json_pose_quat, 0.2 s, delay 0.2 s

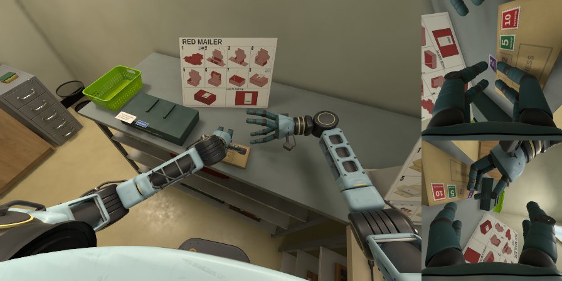R 532 -64 929, -1 96 -27, -8 27 96, 112, tips 18 -66 131, 19 66 131, -19 66 131, -19 -66 131. L 514 31 858, 70 -12 -70, -69 12 -71, 12, tips 19 14 131, 19 -14 131, -19 -14 131, -19 14 131. Base. Head 10 54. Camera 125 12 1395, 57 10 -81, 18 -98 0
{"right": {"position": [0.532, -0.064, 0.929], "rotation": [0.021, -0.035, 0.798, 0.602], "gripper": 0.112, "thumb": [0.018, -0.066, 0.131], "index": [0.019, 0.066, 0.131], "middle": [-0.019, 0.066, 0.131], "ring": [-0.019, -0.066, 0.131]}, "left": {"position": [0.514, 0.031, 0.858], "rotation": [0.248, -0.593, 0.707, -0.295], "gripper": 0.012, "thumb": [0.019, 0.014, 0.131], "index": [0.019, -0.014, 0.131], "middle": [-0.019, -0.014, 0.131], "ring": [-0.019, 0.014, 0.131]}, "base": [0.000, 0.000, 0.000], "head": [0.181, 0.949]}

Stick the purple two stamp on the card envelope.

{"left": {"position": [0.515, 0.030, 0.850], "thumb": [0.019, 0.015, 0.131], "index": [0.019, -0.015, 0.131], "middle": [-0.019, -0.013, 0.131]}}
